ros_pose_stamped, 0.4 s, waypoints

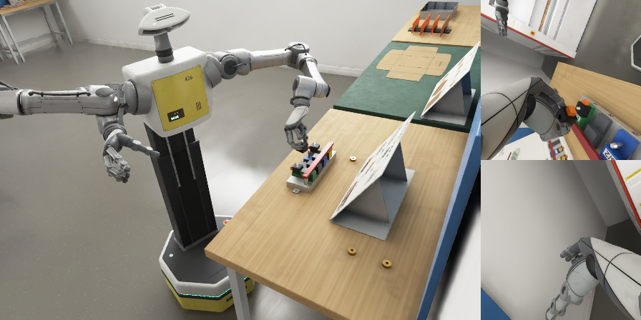R 529 -324 427, 85 42 -31, 48 -86 17, 104, tips 9 -10 133, 25 112 135, 7 113 135, -11 113 131. L 471 307 155, 47 4 -88, -9 100 0, 25, tips 15 -30 134, 26 -70 136, 7 -71 135, -11 -47 60. Base. Camera 1334 -508 935, -70 43 -57, 58 81 -11
right_pose: {position: {x: 0.5290, y: -0.3235, z: 0.4273}, orientation: {x: -0.767, y: -0.254, z: -0.584, w: 0.081}}
right_gripper: {position: 0.1037}
right_thumb: {thumb_x: 0.0088, thumb_y: -0.0100, thumb_z: 0.1331}
right_index: {index_x: 0.0249, index_y: 0.1122, index_z: 0.1349}
right_middle: {middle_x: 0.0065, middle_y: 0.1127, middle_z: 0.1353}
right_ring: {ring_x: -0.0114, ring_y: 0.1131, ring_z: 0.1313}
left_pose: {position: {x: 0.4714, y: 0.3067, z: 0.1550}, orientation: {x: -0.043, y: 0.969, z: 0.008, w: 0.242}}
left_gripper: {position: 0.0246}
left_thumb: {thumb_x: 0.0151, thumb_y: -0.0297, thumb_z: 0.1341}
left_index: {index_x: 0.0258, index_y: -0.0703, index_z: 0.1355}
left_middle: {middle_x: 0.0074, middle_y: -0.0706, middle_z: 0.1352}
left_ring: {ring_x: -0.0111, ring_y: -0.0470, ring_z: 0.0602}
base: {forward: 0.0000, left: 0.0000, turn_left: 0.000}

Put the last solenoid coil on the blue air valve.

right_pose: {position: {x: 0.5290, y: -0.3236, z: 0.4273}, orientation: {x: -0.767, y: -0.253, z: -0.583, w: 0.080}}
left_pose: {position: {x: 0.4440, y: 0.3685, z: 0.1335}, orientation: {x: -0.171, y: 0.956, z: 0.041, w: 0.235}}
left_gripper: {position: 0.0098}
left_thumb: {thumb_x: 0.0171, thumb_y: -0.0492, thumb_z: 0.1281}
left_index: {index_x: 0.0240, index_y: -0.0604, index_z: 0.1325}
left_middle: {middle_x: 0.0064, middle_y: -0.0607, middle_z: 0.1322}
left_ring: {ring_x: -0.0111, ring_y: -0.0464, ring_z: 0.0603}
